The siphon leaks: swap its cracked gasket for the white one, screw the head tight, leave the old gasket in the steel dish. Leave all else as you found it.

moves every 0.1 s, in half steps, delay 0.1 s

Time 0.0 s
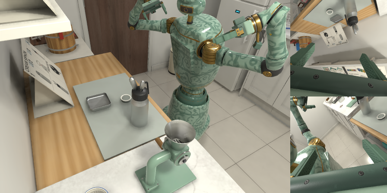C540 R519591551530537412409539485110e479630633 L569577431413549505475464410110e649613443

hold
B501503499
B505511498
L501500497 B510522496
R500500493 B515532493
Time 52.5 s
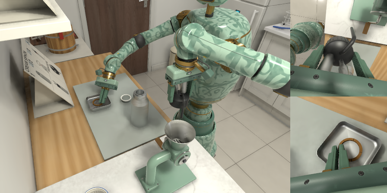C540 R444666437477570432405500533005e491625539 L530609380500600500410500457068e596571354

R500498500500500500523
hold
R501498502
hold
R501494502
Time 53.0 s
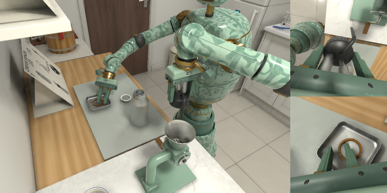C540 R444666437477570432405500533028e491625539 L530609380500600500410500457068e596571354

R500472500
R505450504500498500500
R532444518500490500500
R562454535500482500500
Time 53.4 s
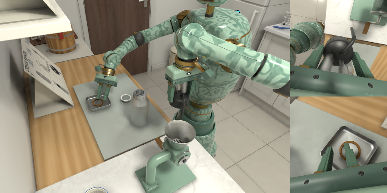C540 R446658439478570432405500530028e489621542 L530609380500600500410500457068e596571354

R583474550497474499500
R594488557497470499500
R597496558497470499500
R594498552497472499500
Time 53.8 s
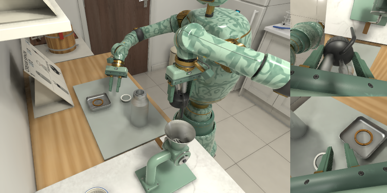C540 R462654448489569428401499514028e489621555 L530609380500600500410500457068e596571354

R576500542499478498500
R554500530499484498500
R528500515499490498500
R510500505
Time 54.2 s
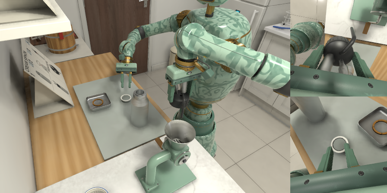C540 R476654456499568427400499500028e492622567 L530609380500600500410500457068e596571354

hold
hold
R499514484500500500538
R496530467
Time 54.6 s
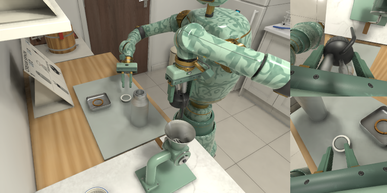C540 R476655456500568427400500499028e493622568 L530609380500600500410500457068e596571354

R495536461
R495532465
R497530476500500500500
R500526486
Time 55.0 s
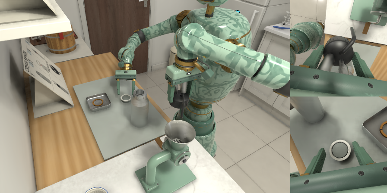C540 R475662448501568427400500499066e492626560 L530609380500600500410500457068e596571354

R501516494
hold
hold
hold
R500498500500500500497
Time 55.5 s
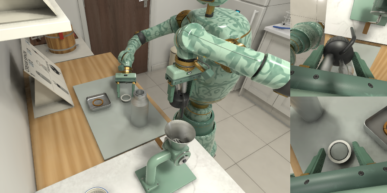C540 R475665447501568427400500499066e493628558 L530609380500600500410500457068e596571354

hold
hold
R503500501500500500497
hold
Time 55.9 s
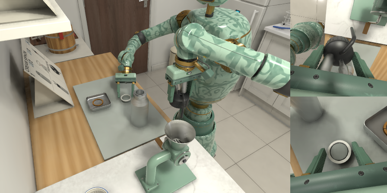C540 R475665447501568427400500499060e493628558 L530609380500600500410500457068e596571354

R500500500500500500497
R500498500
R500498500500500500497
hold
hold
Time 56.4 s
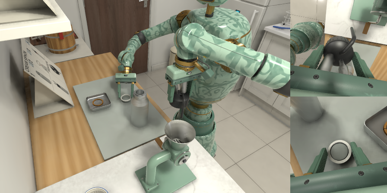C540 R475665447501568427400500499056e493628558 L530609380500600500410500457068e596571354

hold
R501498502500500493500
R500496500500500486500
R497494499501500483500
R496494500499500484500
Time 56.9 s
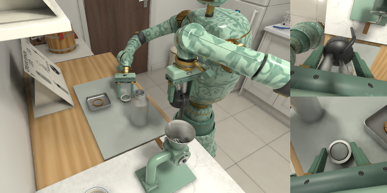C540 R475665447505568427400506499056e492628557 L530609380500600500410500457068e596571354

R494496501499500487500
R494498501499500491497
R496498500
hold
